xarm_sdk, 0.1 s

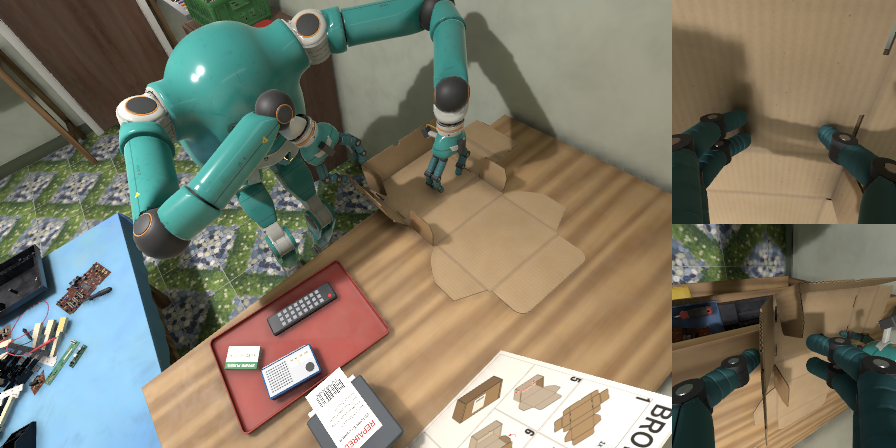R 416 76 970, 16 48 -86, -5 88 48, 40, tips 0 -29 145, 12 28 147, -12 28 146. L 528 301 841, 14 -3 -99, 2 100 -2, 62, tips 0 40 145, 12 -41 147, -12 -38 147. Base. Camera 883 -214 1523, -53 25 -81, 60 78 -16
right.set_servo_cartesian([416.5, 76.1, 969.6, 151.0, 9.7, 178.0])
right.set_gripper_position(270)
right.move_thumb(0.0, -29.3, 145.2)
right.move_index(11.5, 27.7, 146.8)
right.move_middle(-11.5, 27.9, 146.2)
left.set_servo_cartesian([527.6, 300.9, 840.6, -178.7, 8.1, 178.8])
left.set_gripper_position(417)
left.move_thumb(0.0, 39.6, 145.4)
left.move_index(11.5, -40.6, 146.5)
left.move_middle(-11.5, -38.0, 146.6)
base.move(0.0, 0.0, 0.0)

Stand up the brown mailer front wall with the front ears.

right.set_servo_cartesian([418.0, 95.7, 981.3, 151.0, 9.7, 178.0])
right.set_gripper_position(263)
right.move_thumb(0.0, -27.7, 145.0)
right.move_index(11.5, 28.3, 146.6)
right.move_middle(-11.5, 27.4, 146.3)
left.set_servo_cartesian([526.0, 301.9, 833.2, -179.5, 7.9, 178.6])
left.move_thumb(0.0, 38.8, 145.5)
left.move_index(11.5, -41.4, 147.6)
left.move_middle(-11.5, -37.6, 146.5)
base.move(-0.2, -0.1, 0.0)
